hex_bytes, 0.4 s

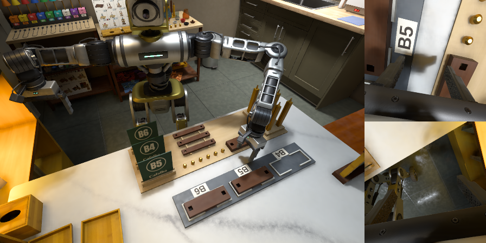R -494 479 533, 0 100 0, -99 0 -16, 110. L 270 693 496, -7 100 -5, -41 1 91, 72. Base. Camera 1512, -1 71 71, 100 1 0

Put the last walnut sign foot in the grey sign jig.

800800800800800800000636B4C7FB7E972A80F57B800800800
